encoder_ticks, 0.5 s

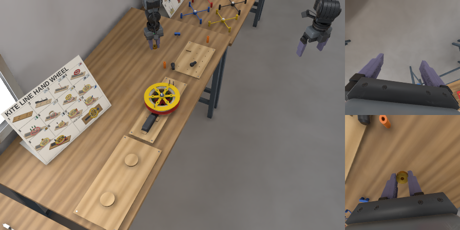R joints -18 66 -85 67 13 -1 -94, -70 -572 863, 0 -1 -100, 4 -100 1, 29. L joints 16 -10 -31 84 0 -103 32, 463 -18 1118, 0 0 -100, 0 100 0, 94. Torso joints 743. Base. Camera 1260 -938 2097, -55 20 -81, 34 94 0
1848,2800,1086,2809,2192,2041,974,29,2233,1935,1700,3006,2045,875,2415,94,743,0,0,2048

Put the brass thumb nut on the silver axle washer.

1993,2873,1155,2864,1980,2052,1040,0,2233,1935,1701,3006,2045,875,2414,94,743,0,0,2048
